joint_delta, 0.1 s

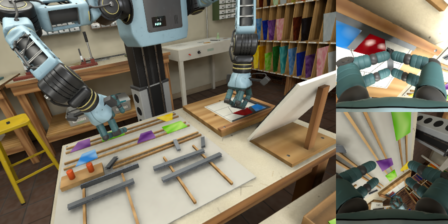R joints 8 90 -37 98 122 -77 -150, 304 -382 947, -27 54 -80, -74 41 53, 54, tips 19 -35 118, 19 35 118, -19 35 118, -19 -35 117. L joints 105 -5 -146 78 -44 35 -29, 477 -4 897, 0 -13 -99, 17 -98 13, 0, tips 19 6 108, 19 -11 108, -19 -11 109, -19 6 108. Torso joints 798. Base. Camera 818 -554 1211, -74 52 -43, 62 77 -13

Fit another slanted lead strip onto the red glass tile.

R519663381561458664325501t500500500i500501500m500501500r500500500 L472450504443449575568499t500498499i500504498m500505497r500497498 B500500500
